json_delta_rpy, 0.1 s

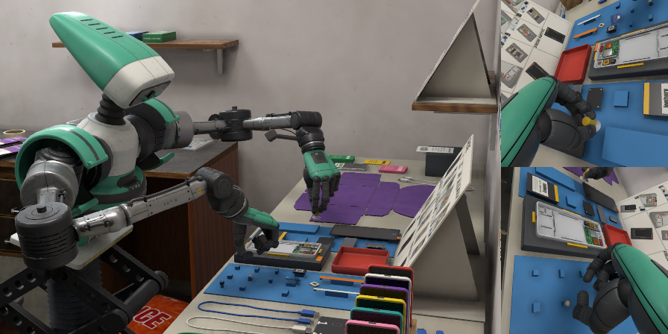R 496 -133 46, 5 2 -100, 54 84 4, 5, tips 17 33 107, 18 62 108, 6 43 74, -10 40 66, -22 39 60. L 562 163 73, 0 -1 -100, -57 82 0, 5, tips 15 -36 125, 24 -56 126, 6 -56 125, -10 -43 56, -22 -41 51. Base. Camera 907 -1483 614, -29 92 -25, 96 29 -2

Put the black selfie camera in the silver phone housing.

{"right": {"position": {"x": -6.7, "y": -7.1, "z": -0.2}, "rotation": {"roll": -0.2, "pitch": 0.3, "yaw": 4.1}}, "left": {"grip": 0.00}}
